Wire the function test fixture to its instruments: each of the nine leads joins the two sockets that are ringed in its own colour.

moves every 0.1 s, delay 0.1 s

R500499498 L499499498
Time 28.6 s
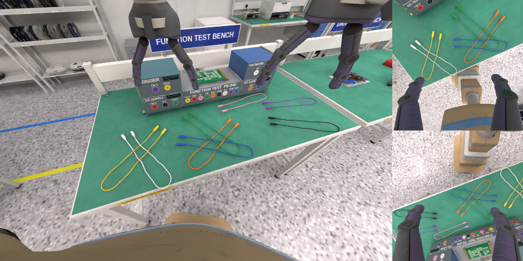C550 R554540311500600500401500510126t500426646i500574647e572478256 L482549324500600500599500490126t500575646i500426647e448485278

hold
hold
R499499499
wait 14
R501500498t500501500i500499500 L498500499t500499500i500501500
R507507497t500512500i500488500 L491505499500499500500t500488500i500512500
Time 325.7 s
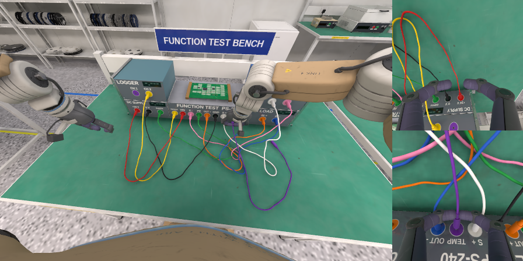C550 R544619352504592538400500509001t500490630i500508630e580533294 L419596325506596529402500520019t500518630i500482631e373520274

R503498509t500515490i500477484
R502499507t500516489i500475481
R502498506t500517488i500473479
R502499506t500518487i500472478
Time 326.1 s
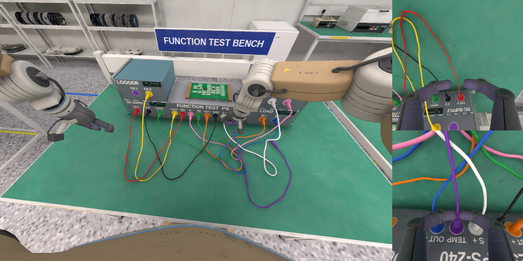C550 R544619354504592538400500509000t500491629i500508630e579534294 L419596325506596529402500520019t500518630i500482631e373520274

R503499507
R503499508
R503499509
R503499510
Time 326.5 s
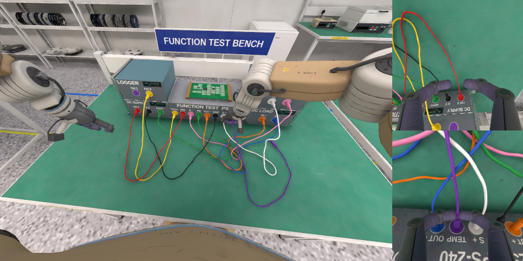C550 R544619355503592538400500509000t500491629i500508630e578534295 L419596325506596529402500520019t500518630i500482631e373520275

R503500509
R503501507
R502501505
R502500502
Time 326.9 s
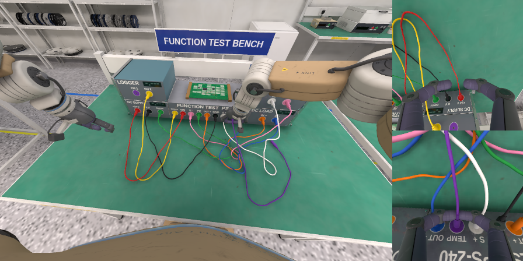C550 R544619356504592538400500509000t500491629i500508630e578534296 L419596325506596529402500520019t500518630i500482631e373520275

hold
hold
hold
R501499501
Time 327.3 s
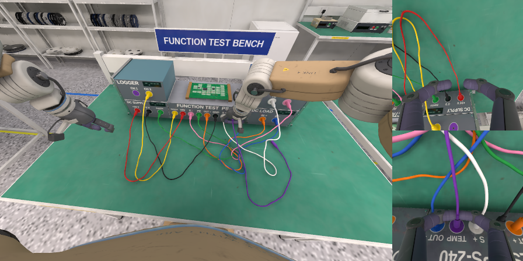C550 R544619355504592538400500509000t500491629i500508630e578534295 L419596325506596529402500520019t500518630i500482631e373520274

R501499499500500500500t500512492i500480486
R501498499t500500498i500496496
R501497499t500492502i500508501
R501495499t500491502i500510501
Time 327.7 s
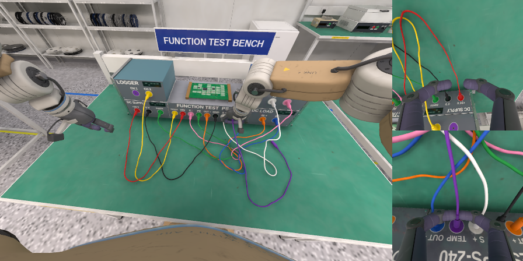C550 R544619355503592538400500509001t500490629i500508630e578534294 L419596325506596529402500520019t500518630i500482631e373520274

R501492498t500490502i500512501
R501486496t500492502i500511502
R501479494t500497500i500506501
R500476492t500501499i500500501
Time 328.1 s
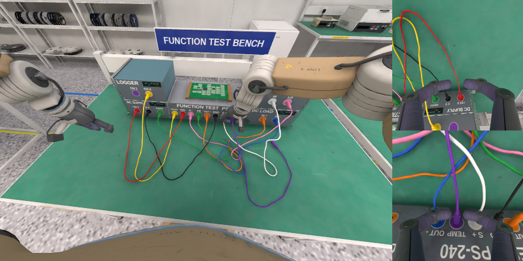C550 R544616354504592538400500509022t500480631i500519631e579532294 L419596324506596529402500520019t500518630i500482631e373520273

R500480492i500497500
R501487494t500502500
hold
hold
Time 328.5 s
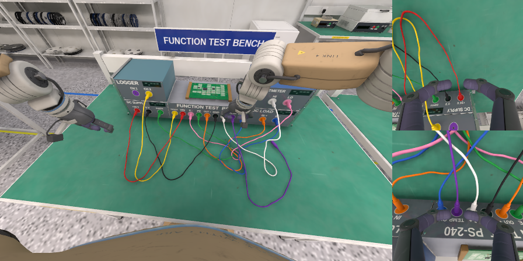C550 R544608352504592539400500509020t500481630i500518631e581527293 L419596324506596529402500520019t500518630i500482631e373520273

hold
R500501499t500504500i500495500
R500504500
R500507500i500495500
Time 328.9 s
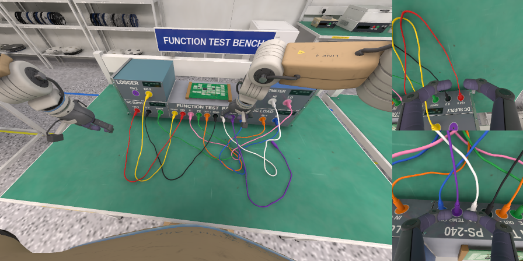C550 R543609352504592538400500509015t500484630i500516631e580527293 L419596324506596529402500520019t500518630i500482631e373520273

R501509500t500503500i500494500e496503501
R501509500t500503500i500495500e496503501
R501508500t500504500i500494500e496507502
R501507500t500504500i500494500e497508502
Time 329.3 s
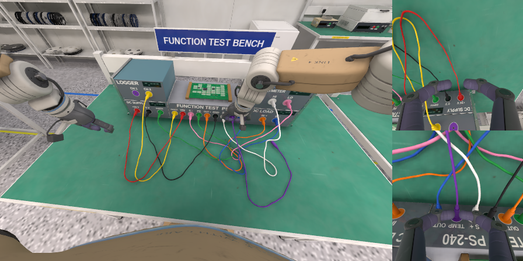C550 R543613353504592538400500509005t500488630i500509631e579529293 L419596324506596529402500520019t500518630i500482631e373520273

R501506500t500504500
R501504500t500504500
R501504500t500505499
R501503501t500501499i500496498
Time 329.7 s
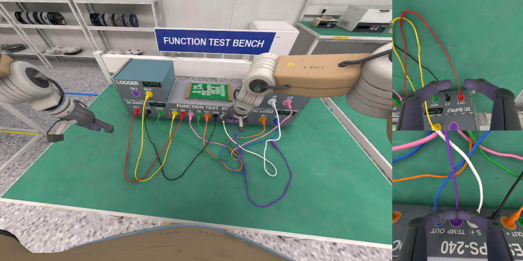C550 R544616353504592538400500509000t500492631i500506632e579531293 L419596324506596529402500520019t500518630i500482631e373520273

R501501502t500504496i500491494
R502501502t500511492i500481486
R502502502t500517487i500474478
R502501502t500515489i500476481
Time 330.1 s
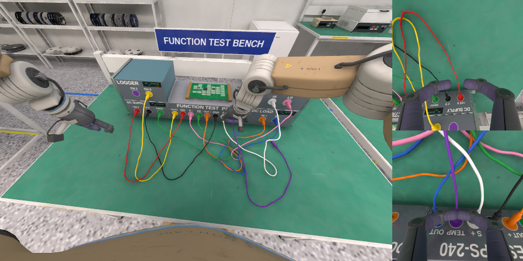C550 R544617354504592538400500509000t500493629i500504630e578532294 L419596324506596529402500520019t500518630i500482631e373520273

R502502503t500516488i500475479
R502502503
R502502503
R502503503
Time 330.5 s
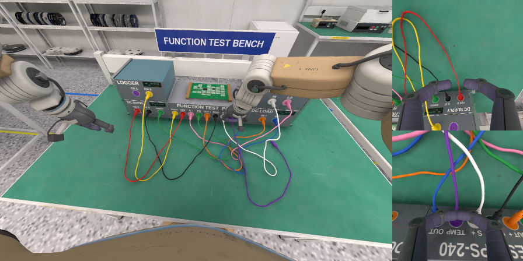C550 R544617356504592538400500509000t500494628i500504629e578532295 L419596325506596529402500520019t500518630i500482631e373520274

hold
R502503501
R502502499
R502499496
R501495493
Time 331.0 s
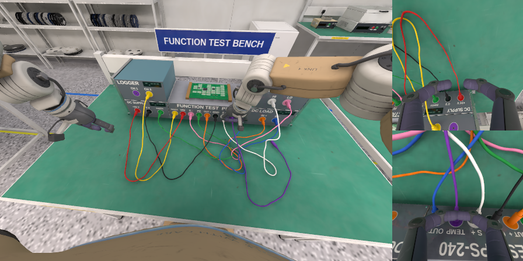C550 R544617356504592539400500509000t500494628i500504629e578532295 L419596325506596529402500520019t500518630i500482631e373520274

R501487490
R500478490
R500473491
R501474494
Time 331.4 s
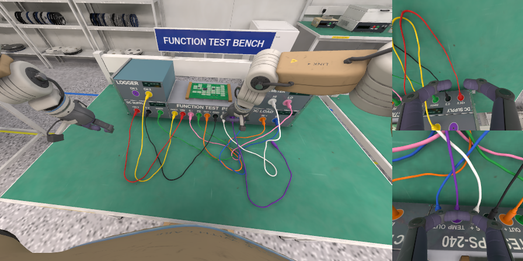C550 R543612352503592539400500509000t500494628i500504629e580529293 L419596324506596529402500520019t500518630i500482631e373520273

R500482496
hold
Rt500513490i500477481
Rt500510493i500482487
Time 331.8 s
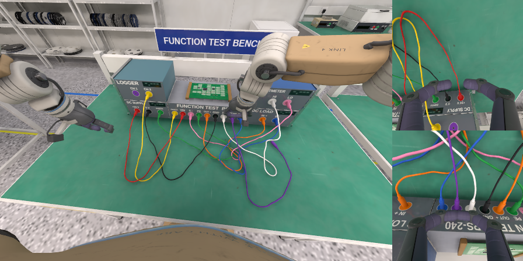C550 R543605351504592538400500509000t500494628i500504629e581525292 L419596324506596529402500520019t500518630i500482631e373520273

R501498497t500507494i500485489
R501493487t500502496i500493493
R501488476t500492500i500507499
R502483465500497500500t500486503i500517502e516483492
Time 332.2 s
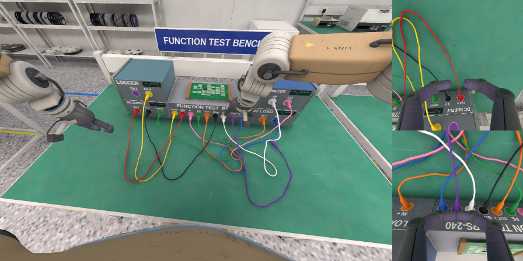C550 R543604348504592539400500509000t500492627i500504629e582524291 L419596324506596529402500520019t500518630i500482631e373520273

R503480457498494500500t500487503i500517503e519474487
R508479448496488500500t500493501e527472482
R514482444494484500500i500504501e534480480
R522486444493480500500t500501500e542488477
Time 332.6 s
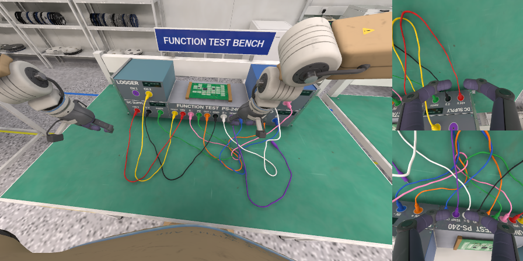C550 R545596329499593537400500496024t500479630i500520631e591514286 L419596324506596529402500520019t500518630i500482631e373520273

R530490446493479499500i500499500
R538497451493480499500
R545503455494482499500t500501500i500499500
R551510463496487499500t500501500i500499500
